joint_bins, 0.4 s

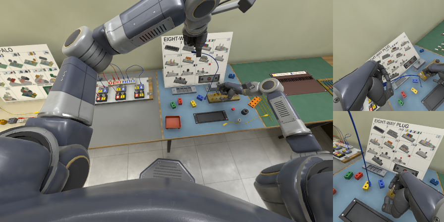R joints 66 57 -79 76 91 -61 -12, 533 -257 115, -15 46 -88, 95 32 0, 12, tips 17 28 107, 17 67 108, 7 43 74, -10 40 67, -21 39 59. L joints 4 96 -66 82 58 -96 74, 519 -77 385, 0 -17 -99, -100 0 0, 0, tips 18 -37 106, 20 -52 108, 6 -45 63, -10 -43 56, -22 -42 51. Torso joints 583. Base. Camera 100 4 664, 49 5 -87, 9 -100 0

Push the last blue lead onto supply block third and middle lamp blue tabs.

98 132 130 110 142 119 99 33 128 128 128 128 128 128 128 128 128 128 128 128 128 128 128 128 128 128 128 128 128 128 0 128 128 128 128 128 128 128 128 128 128 128 128 128 128 128 128 128 128 128
